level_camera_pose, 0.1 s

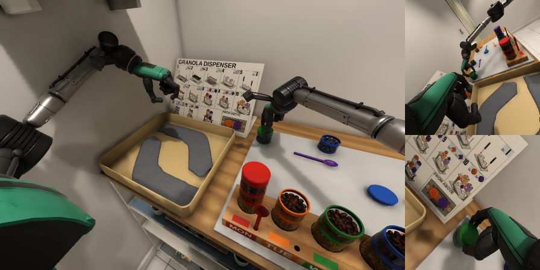R 222 371 495, -1 100 0, 24 0 97, 49, tips 15 14 125, 25 79 125, 7 78 125, -10 43 56, -22 42 51. L -128 227 480, 24 97 -4, -96 24 12, 16, tips 17 -25 106, 17 -68 108, 6 -43 74, -10 -40 66, -22 -39 59. Base. Head 29 31. Camera 440, -4 61 79, 100 6 0
R556593374499600500524500597049t500500500i500500500m500500500r500500500l500500500 L468557370524597496404524512016t500500500i500500500m500500500r500500500l500500500 B500500500 E500500

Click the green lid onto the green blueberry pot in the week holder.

R556597374499600500524500597034t506552478i496471492m499473490l501499500
